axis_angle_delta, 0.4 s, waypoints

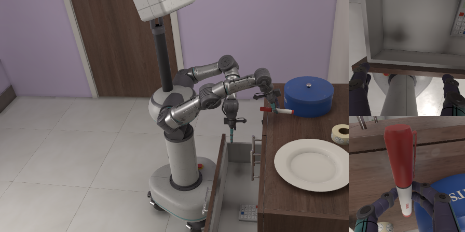R 480 -144 545, 32 10 -94, -1 99 11, 12, tips 0 -14 96, 8 9 96, -8 9 97. L 276 -7 290, 0 0 -100, 0 -100 0, 83, tips 0 50 96, 8 -49 97, -8 -49 97. Camera 469 -1485 1485, -25 78 -57, 97 22 -13

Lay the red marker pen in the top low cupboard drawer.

right position: -10.3 -0.2 0.9; rotation: 0.57 0.52 0.64 20.1; gripper: 0.0; thumb: 0.0 1.2 -0.5; index: 0.0 -0.9 -0.4; middle: 0.0 -1.0 -0.4
left position: 0.0 0.0 0.0
